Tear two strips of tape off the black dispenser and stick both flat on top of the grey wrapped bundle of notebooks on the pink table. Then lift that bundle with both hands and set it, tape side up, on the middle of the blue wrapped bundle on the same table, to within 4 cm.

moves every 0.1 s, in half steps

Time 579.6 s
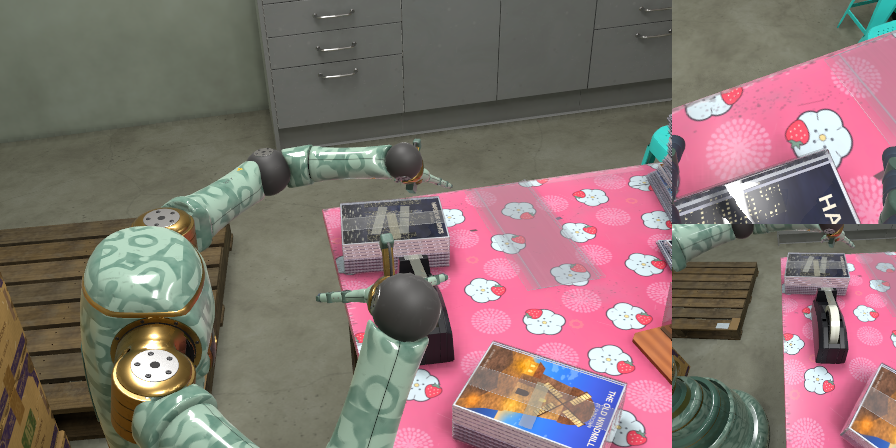C533 R504639431488550586599498515083t500427579i500573580e480669370 L530692582525567570594500466083t500558593i500444593e455667558

Lt500518485i500480485
Lt500512489
hold
hold
hold
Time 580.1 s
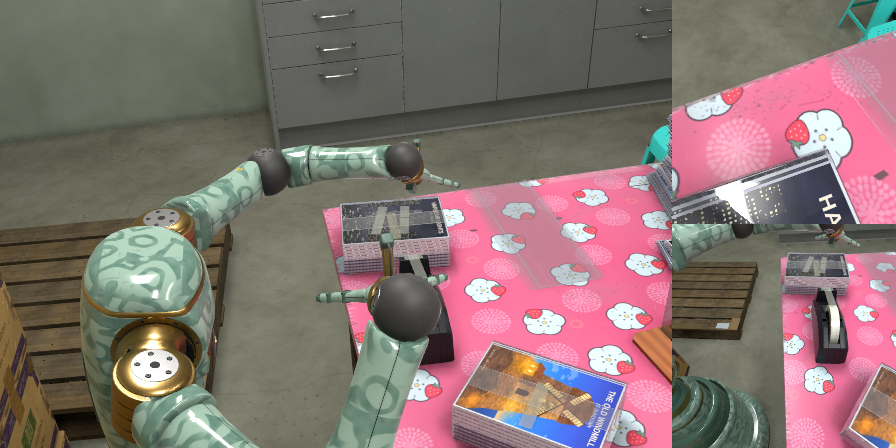C533 R504639431488550586599498515083t500427579i500573580e480669370 L530692582525567570594500466083t500573580i500428580e455667558

R498506520502498492500 L494496501495504497500
R499514545502496482500 L489494502489508494500
R499520563502494472500 L487494503482512490500
R500524574503492466500 L485496505476516487500
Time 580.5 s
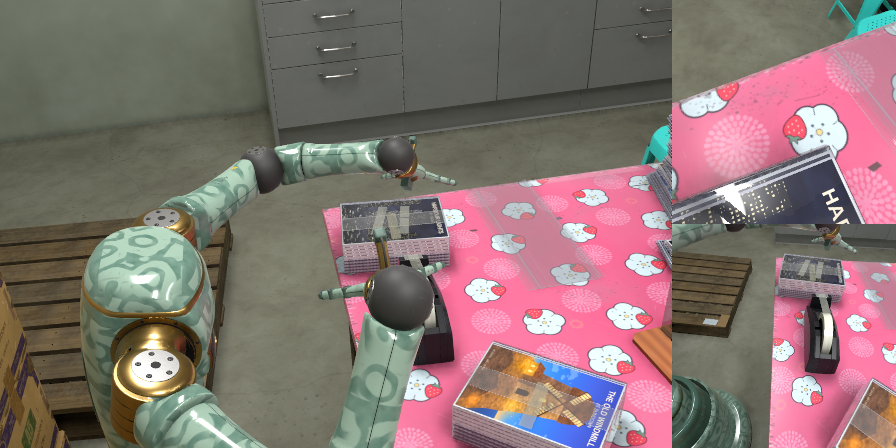C533 R504642438491550586598489517083t500427579i500573580e483670373 L529692582530570565593495462083t500573579i500427580e451667560

R500522576504492464500 L483494504476518487500
R499520573504492464500 L483494504476516487500
R499520569504492464500 L485494503476516487500
R500518566506492464500 L487494503476516487500
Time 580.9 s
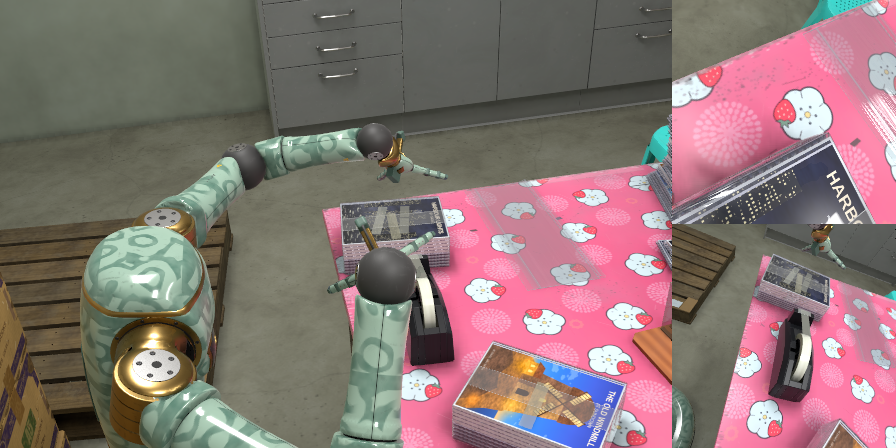C533 R505647456500549587589460523083t500427579i500573580e488674381 L525691583546577544585476453083t500573579i500427580e443667564

R499516563506490464500 L485494505476516487500
R499516561503490466500 L485494505474518486500
R499516561503492466500 L485494503474518486500
R499516561504492464500 L485494503476516487500
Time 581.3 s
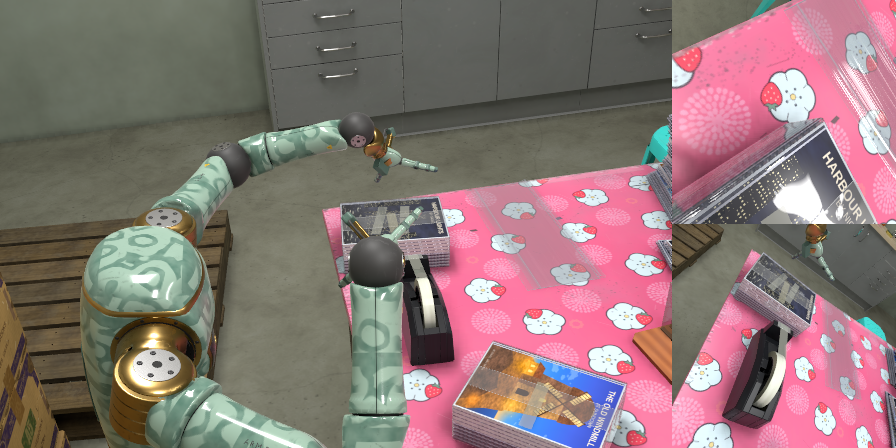C533 R505651470506546589573438527083t500427579i500573580e492676389 L523690584558578522575459449083t500573579i500427580e436667566

R499516561504492464500 L485494503476516487500
R499516561504492464500 L487496503476518487500
R499516561504492464500 L487494503476518487500
R501516562506492464500 L485494503476516487500
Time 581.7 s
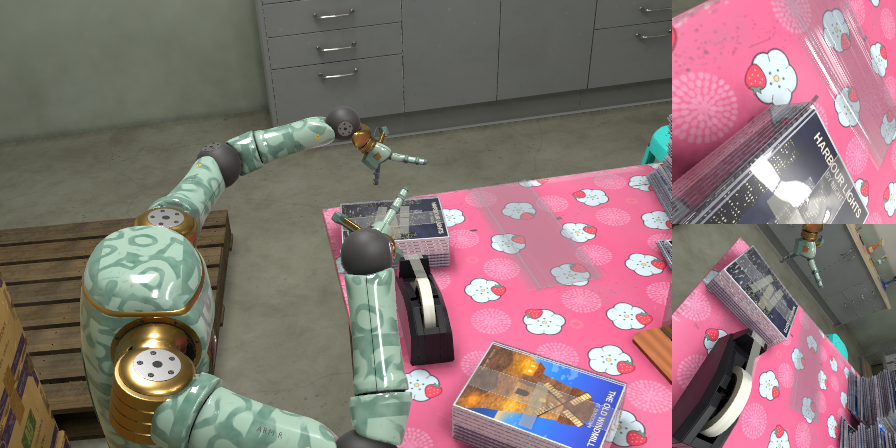C533 R505655484513541590552419529083t500427579i500573580e495679398 L520690585567574500564442449083t500573579i500427580e431667567

R501518562505492466500 L485494501476516487500
R501520564503492466500 L485496501476516489500
R500520567504492464500 L487496503476516489500
R499522569504492464500 L487494503474518486500
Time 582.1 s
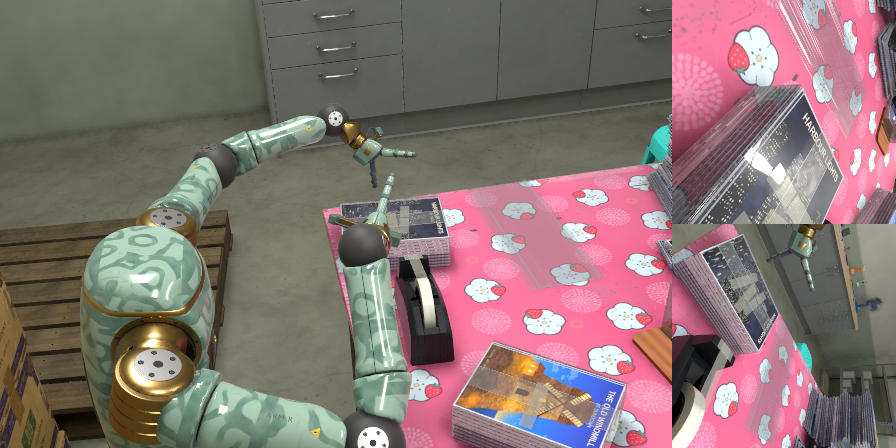C533 R506659497517535592530409529083t500427579i500573580e497682408 L518689586572567481553430453083t500573579i500427580e430668567

R500526574504492464500 L485494501474518486500
R502530578505492466500 L485494501476516487500
R503534580505492468500 L487496501476516487500
R505538583502492470500 L487496503476516487500
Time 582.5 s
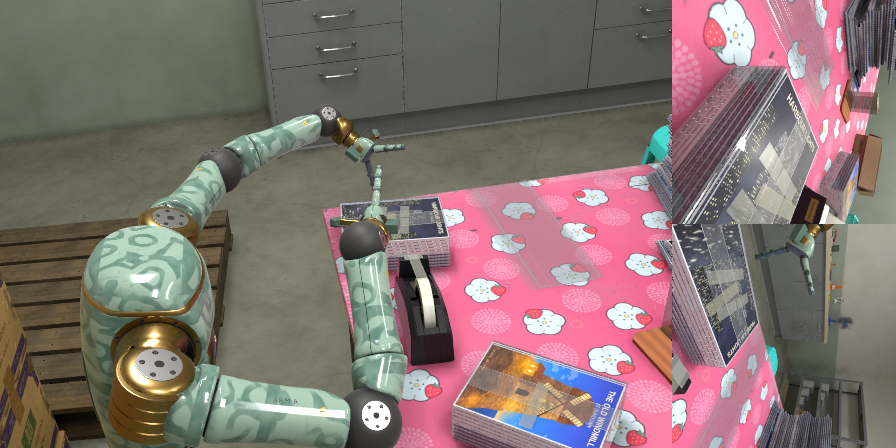C533 R507665515519527594503404527083t500427579i500573580e496685421 L515688587574554461540417462083t500573579i500427580e432670567

R505542583502494472500 L485494501476518487500
R503546580503496478500 L485496501476518487500
R506550577503496484500 L488498497478514487500
R507554571502498490500 L496500491482512490500
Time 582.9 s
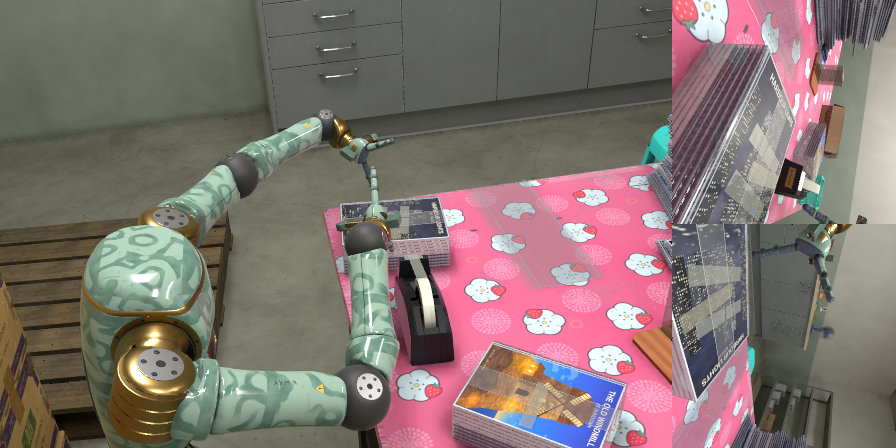C533 R509676535519522596483405525083t500427579i500573580e493688435 L513687588573536441525407475083t500573579i500427580e440672564

R505554554 L511504478489508494500
R504550538 L526508465
R503540525500500500500 L526510465
R501530515 L518508473
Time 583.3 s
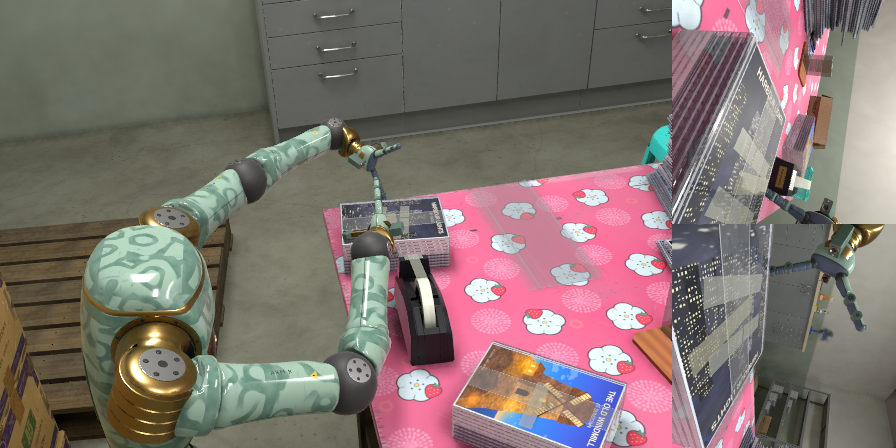C533 R510686545519521596481405525083t500427579i500573580e489690443 L517689583571530437522405479083t500573579i500427580e443674563

R499516506 L508502483
hold
L497498495
hold
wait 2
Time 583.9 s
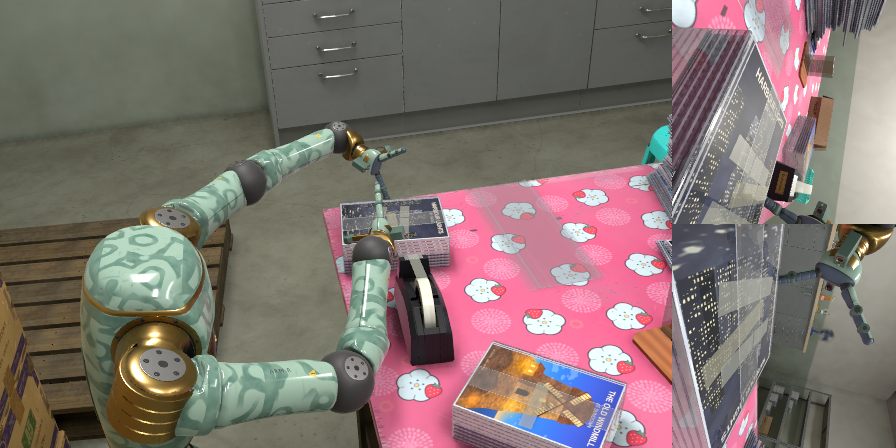C533 R510690547519521596481405525083t500427579i500573580e488691444 L519690581571531437522405479083t500573579i500427580e443675563

R497496495 L497496493
R495496495 L495496493
R495496495 L495498493
hold
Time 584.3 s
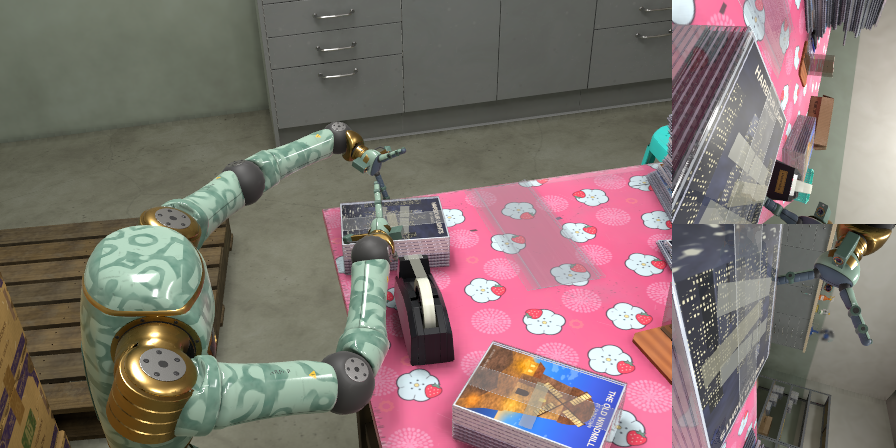C533 R510689546519521596481405525083t500427579i500573580e488691444 L519690580571531437522405479083t500573579i500427580e442675563

hold
R498500510500498500500 L499498485500498500500e489494504
R499500522 L500498473
R499498522500498498500 L498498473500498500500
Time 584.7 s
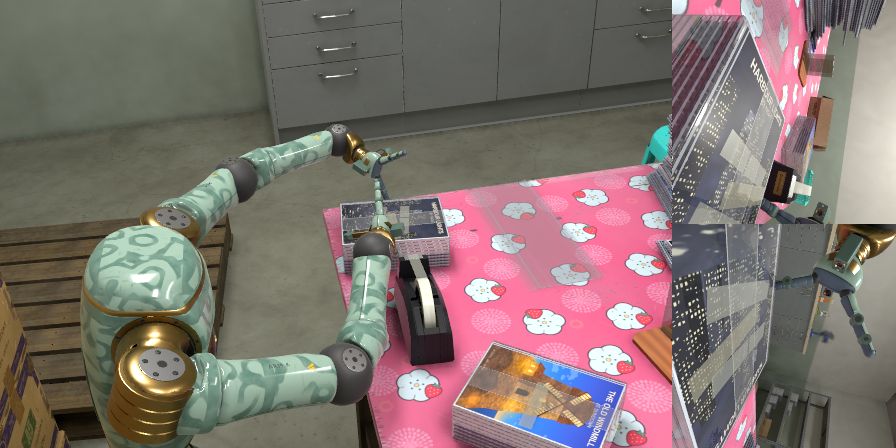C533 R511690550518521596481405525083t500427579i500573580e488689446 L519690577572531438522405479083t500573579i500427579e439674565

R497498516 L497498477
R496496509 L498498479
R496496509 L498498479
R494498511 L500498480
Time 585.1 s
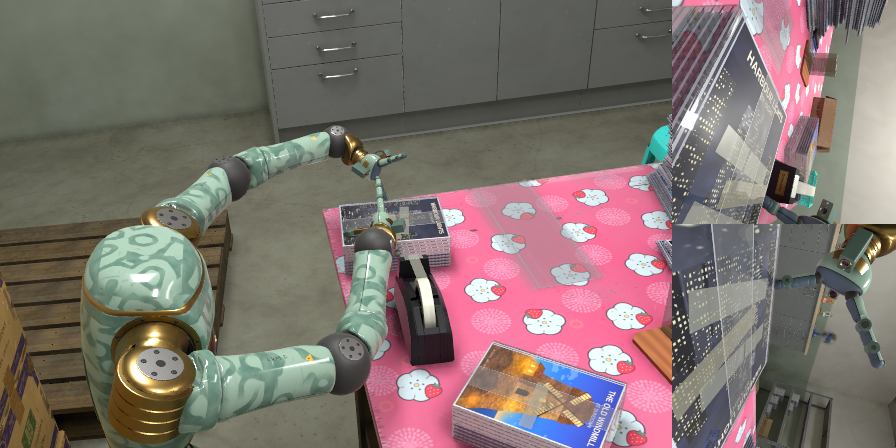C533 R511690551519523595480406527083t500425577i500573580e487687449 L519690576572532439522405476083t500573579i500425577e435674566

R492498510 L502498482i500502503
Rt500502503 Li500503504
L504498482
Rt500503504 Li500504505
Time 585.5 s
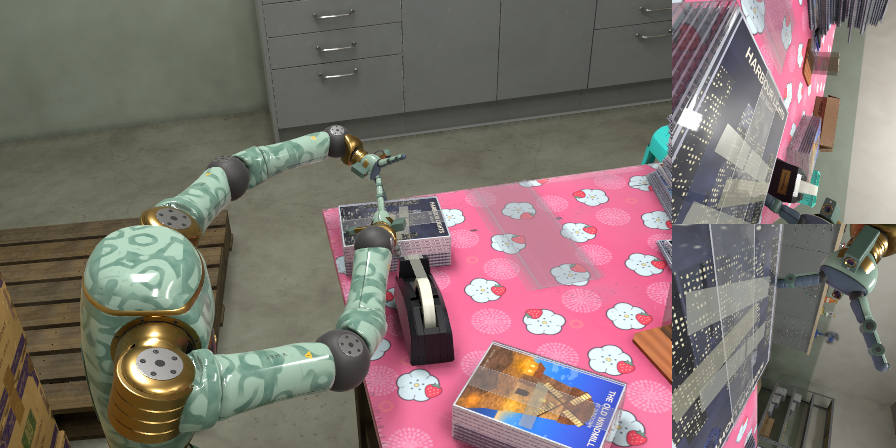C533 R511690552519524595480406528083t500425577i500573580e487686450 L518690575572533439522406475083t500573579i500425577e435673566

hold
Rt500504504 Li500505506
R490496510t500504505e496492511 L504498480
R489494512t500504505 L505496477i500506507
R487492514 L505494477i500507508
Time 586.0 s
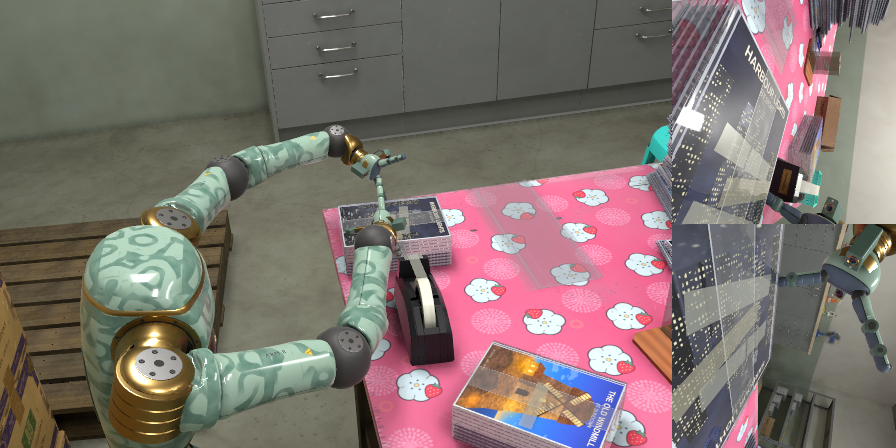C533 R512690552520525595480406529083t500425577i500573580e488684450 L518690575572534439522406474083t500573579i500425577e434673566

R487488512t500506506 L505490477
R485480511 L505482477i500508509
R485472511 L505474477i500509509
R483462513t500506506 L505466478
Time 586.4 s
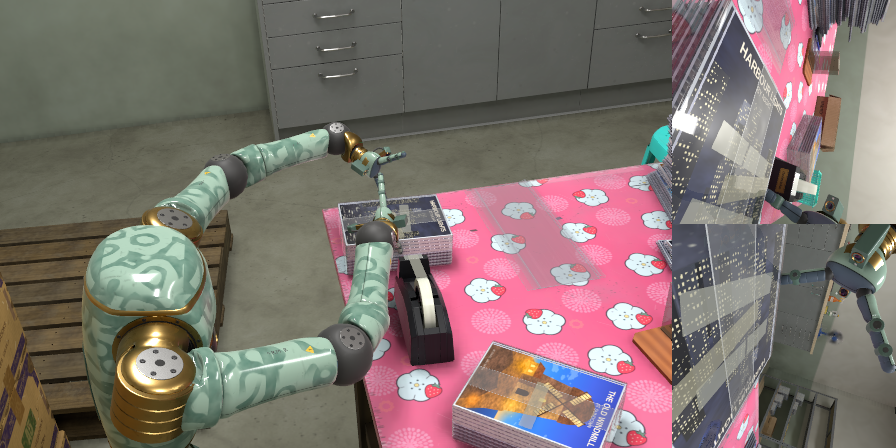C533 R513688552520526594480407530083t500425577i500573580e488683450 L518688575572534439523406474083t500573579i500425577e433672566

R481460512t500506506 L505464478i500510510
R481462512 L507468477i500511511
R481468512 L507472477
R483476513t500507507 L507480479i500512511
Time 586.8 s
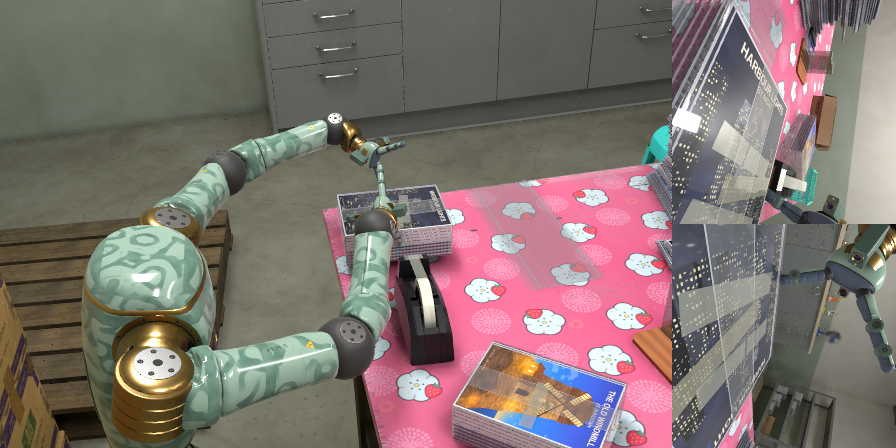C533 R512683552520526594480407530083t500425577i500573580e489680450 L518683575572534439523406474083t500573579i500425577e433671566

hold
hold
Rt500508508 Li500513512
hold
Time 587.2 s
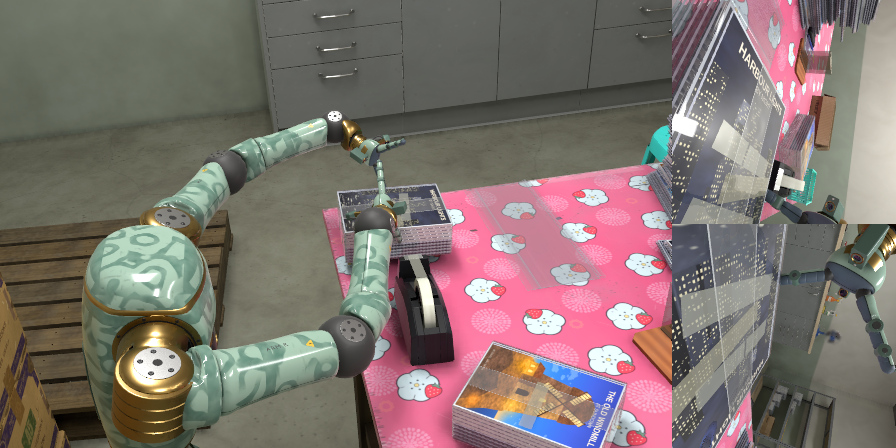C533 R512682552520526594480407530083t500425577i500573580e489680450 L518682575572534439523406474083t500573579i500425577e433671566

hold
R483486511 L505490477
R487476505t500509509 L509480467
R491460496 L513464458
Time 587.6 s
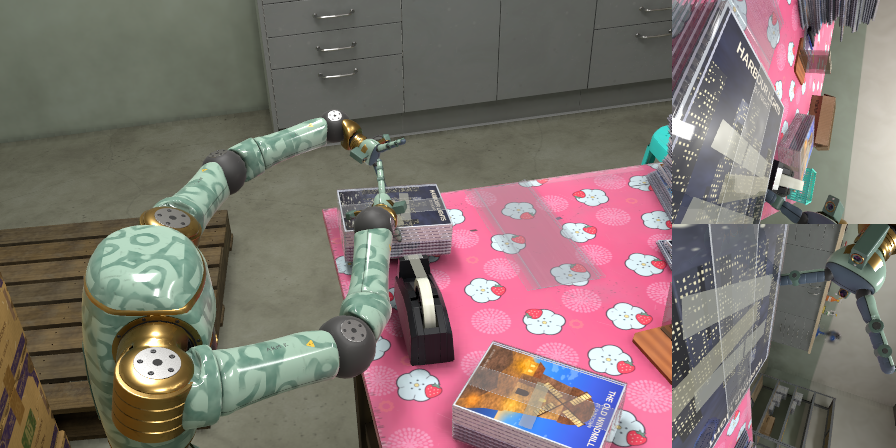C533 R512681552520526594480407530083t500425576i500573580e489679449 L518681574572534439523406474083t500573579i500425577e433670566

R493438484 L518442447488500499500
R497422477514498501500 L521424439i500514512
R500414473t500510510 L522416435488500499500
R500414473 L522416435
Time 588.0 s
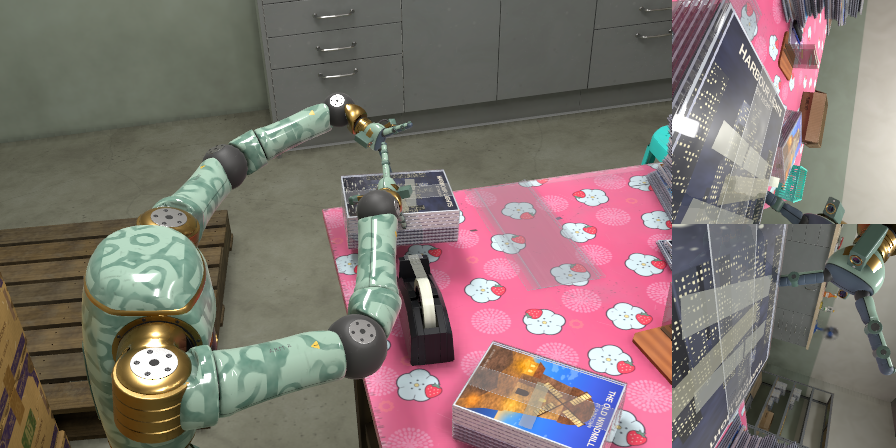C533 R515668544521526594481407530083t500425576i500573580e494674443 L521668566571535439523406473083t500573579i500425577e434667566

R502418470512498501500 L523420431488500499500
R506424464 L525426423i500514513
R512442452515498499500t500511511 L529444412486502499500
R517460440515500499500e512500452 L534462401
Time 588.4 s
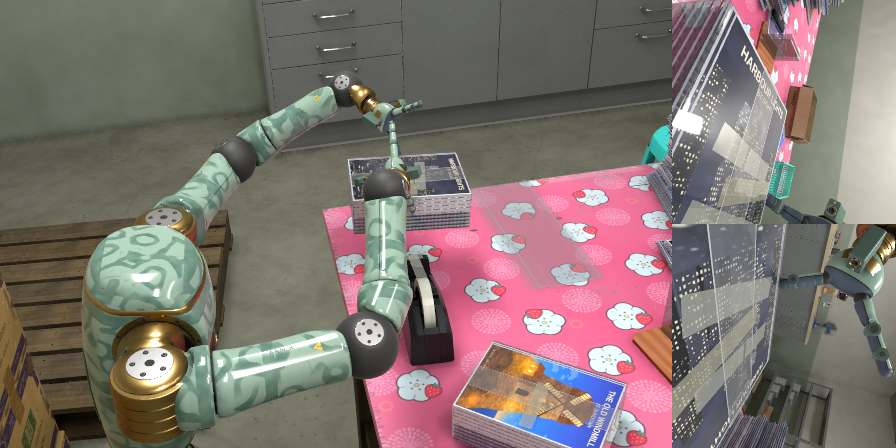C533 R518654533522526594481407531083t500425576i500573580e497667434 L526654555570534437522406473083t500573579i500425577e439664565

R521476431e512508443 L538476392488502499500i500515513
R522484427514500501500 L537484385488502499500
R522488427515500499500 L537488385
R522488427513500499500 L537490385488502499500i500515513e547494480
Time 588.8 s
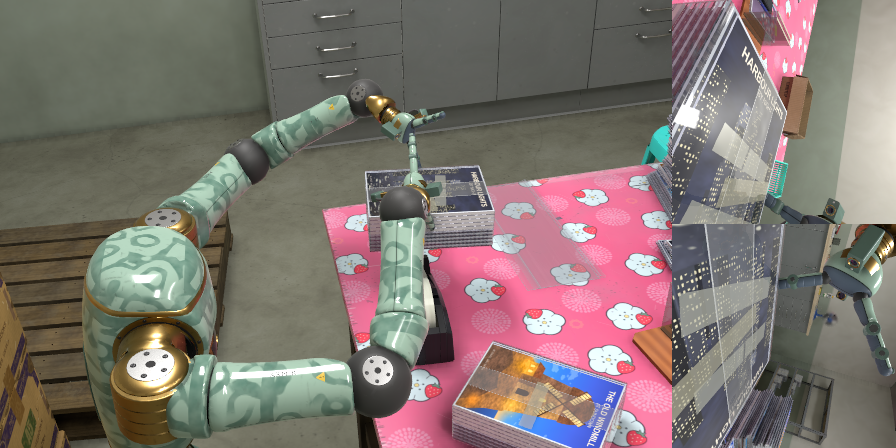C533 R525652514525526593483406531083t500425576i500573580e499668418 L534652536568534435521406472083t500573579i500425577e446664563

R524488427513500499500t500512512 L537490383
R524490427 L535490385487500501500
R524492427513500499500 L535490385487502501500
R524492427 L535492385487502501500i500516514
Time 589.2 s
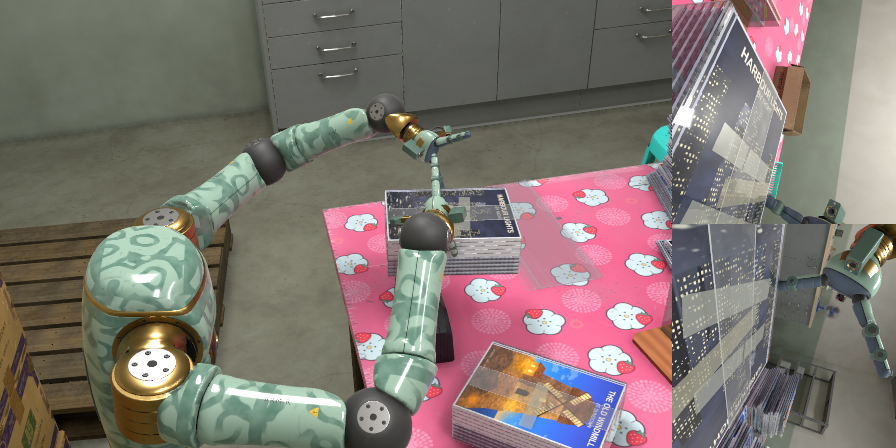C533 R532652494528527592483407532083t500425576i500573580e498670403 L541652516566534433520406472083t500573579i500425577e455662558

R526496428515500499500t500513512 L535494385
R526498428515500499500 L535498385487500501500
R525502430513500499500t500513513 L535502385487502501500
R525504430513500497500 L533504384488502499500
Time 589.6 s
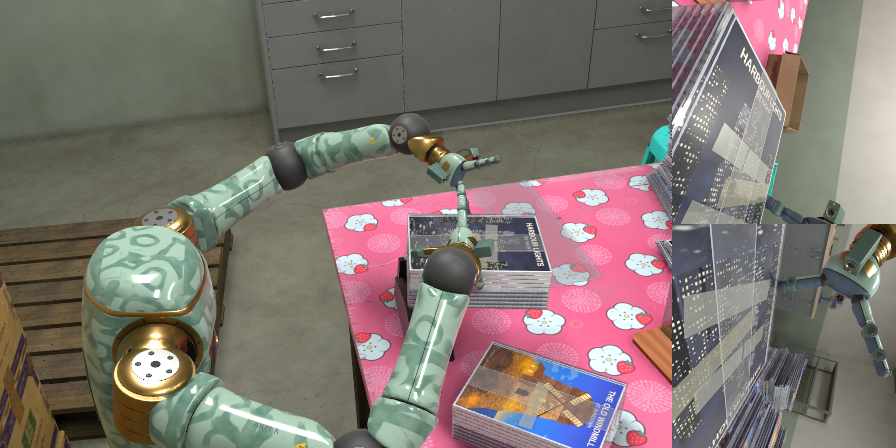C533 R539653474530526592485406532083t500425576i500573580e493673391 L549653496564535431520406471083t500573579i500425577e466660549

R525508430513500497500t500514513e480526467 L533506384
R525510432e483522474 L533508386487500501500
R524512438513500499500 L530510390487502501500i500517514
R522512443 L526512397
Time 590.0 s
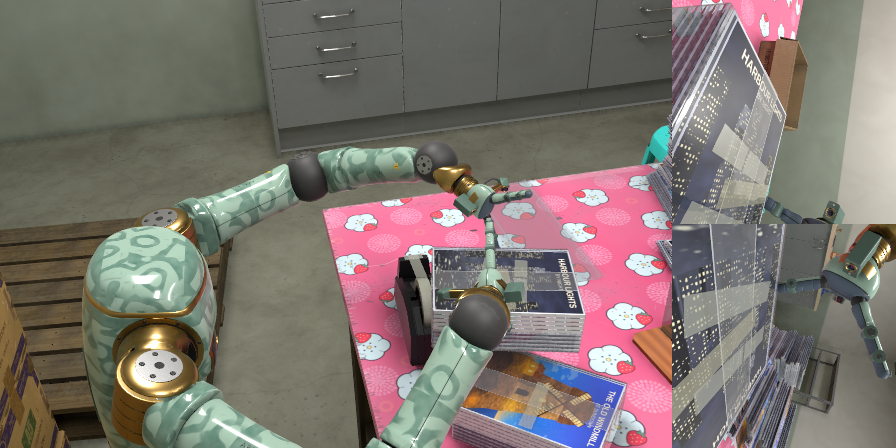C533 R545657455533526591486406532083t500425576i500573580e488676381 L556657477562534429518406470083t500573579i500425577e476660537

R518512455513498497500 L522512409487500501500
R516512465513500497500t500515514 L520512418
R515514470 L517514422487500503500
R514518472 L514516423i500517515
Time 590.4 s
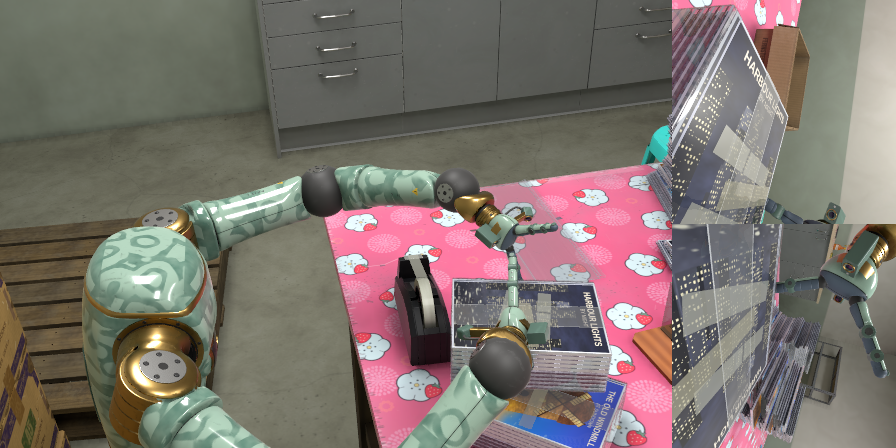C533 R549660443535526590486406532083t500425576i500573580e485679377 L561661464561534429518406470083t500573579i500425578e482661526

R513524476511498496500 L514522427
R512530482 L510530435487498501500
R507530497t500516514 L505530450i500518515
R500528510 L499528465
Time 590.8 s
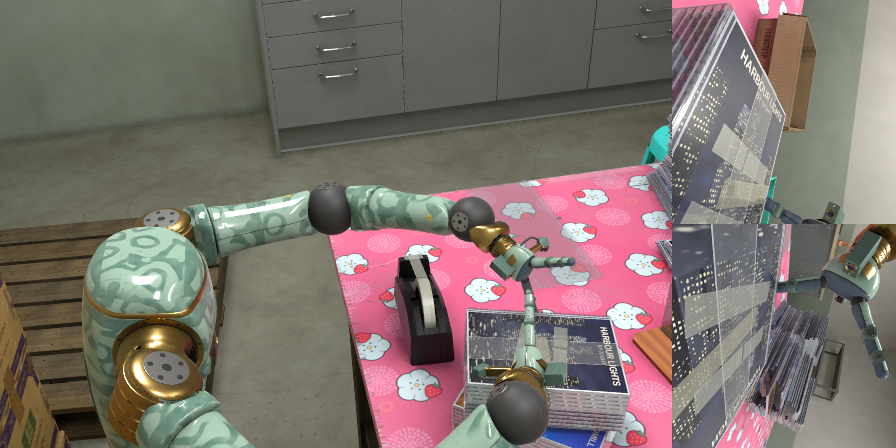C533 R553668433536526590486406532083t500425576i500573580e482682375 L565668454560534428517406470083t500573579i500425577e485664518

R496522520 L496520472
R495512523t500516515 L493512476i500518515
R497504524 L492502478
L495500476
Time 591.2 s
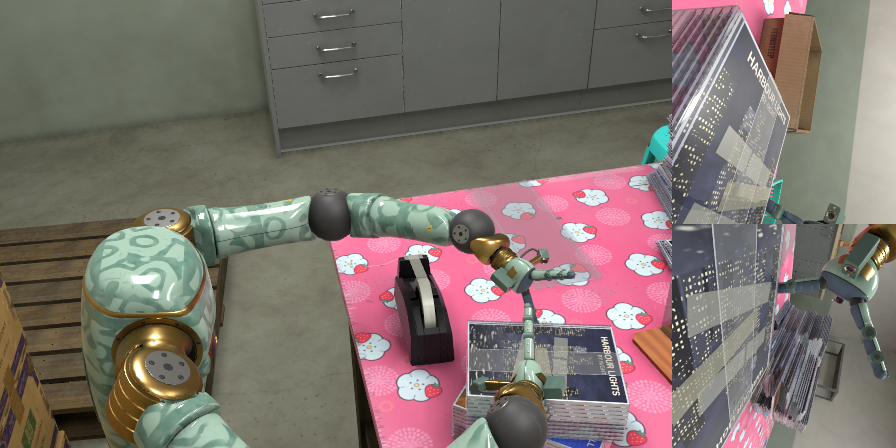C533 R553672432536526590485407533083t500425577i500573580e481684375 L565672454560534428517406470083t500573579i500426578e485667517

Rt500516515 L495500476487498503500i500518515
Rt500517515
R497500522 L496500479
R495500513 L499498487
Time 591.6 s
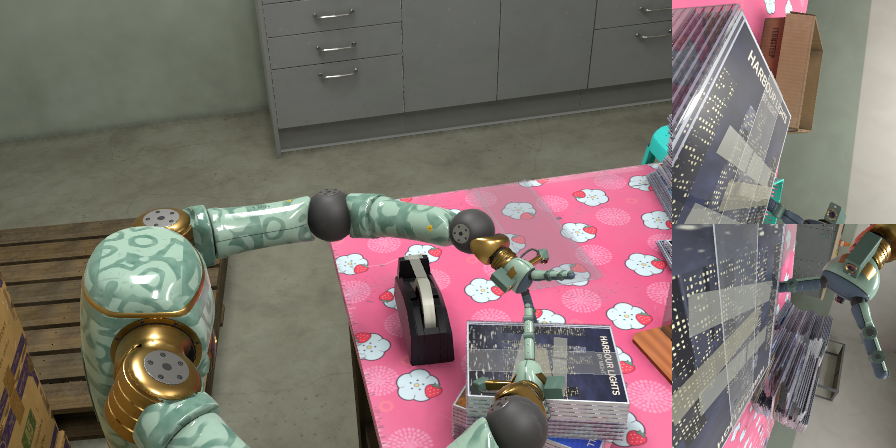C533 R553672432536526590485407533083t500425577i500573580e481684375 L565673454560534428517406469083t500573579i500426578e485667517

R493500503e500508502 L500498498
R492500488 L501498513i500518515
R491496474510498500500 L502496527
R488480463 L499482541i500515511
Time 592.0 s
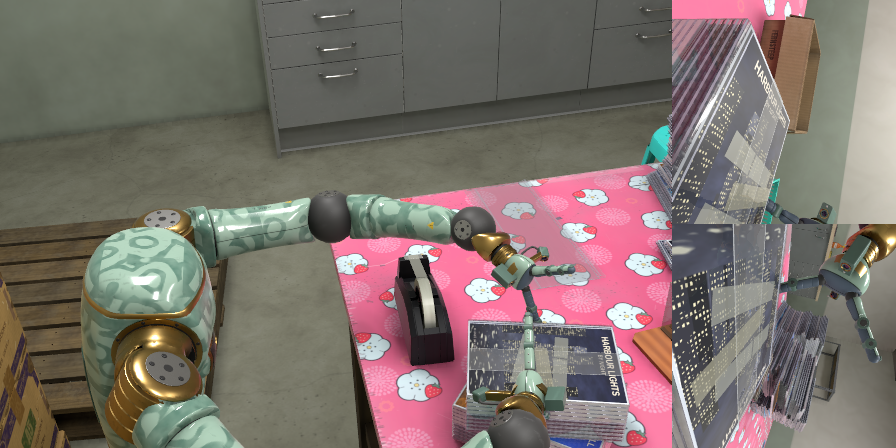C533 R552673429535523591485406530083t500432585i500573580e480684373 L566673456560533427518406472083t500573579i500432585e485668519

R485464456t500505504 L492464547i500507505
R479450457t500491493 L484448544i500491493
R472440461t500487489 L478438536i500486489
R464434466t500489490 L465432527i500487489e485462534
